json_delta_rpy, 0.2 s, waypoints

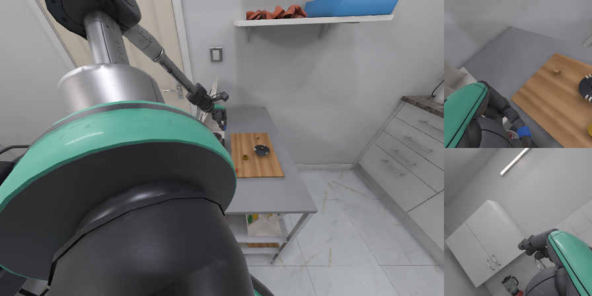R 511 -245 642, 82 57 4, 51 -76 40, 96, tips 15 -12 123, 21 106 124, 4 106 125, -13 107 122, -28 104 102. L 327 626 181, 15 -19 -97, -77 -64 1, 2, tips 15 -35 124, 16 -59 125, 7 -45 62, -10 -43 56, -22 -41 51. Base. Head 63 40. Camera 53 77 568, 33 69 -65, 89 -45 -3

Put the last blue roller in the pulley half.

{"right": {"position": {"x": -0.2, "y": -0.3, "z": 0.1}}, "left": {"position": {"x": -14.9, "y": 33.8, "z": -31.5}, "rotation": {"roll": 1.8, "pitch": 1.3, "yaw": 0.0}, "grip": 0.00, "thumb": {"thumb_x": 0.7, "thumb_y": -11.4, "thumb_z": -3.7}, "index": {"index_x": 2.0, "index_y": 9.8, "index_z": -3.0}, "middle": {"middle_x": 0.0, "middle_y": 0.0, "middle_z": -0.1}, "ring": {"ring_x": -0.2, "ring_y": -0.4, "ring_z": -0.3}, "little": {"little_x": 0.6, "little_y": 0.6, "little_z": -0.2}}, "base": {"forward": 0.1, "left": -0.2, "turn_left": 0.0}}
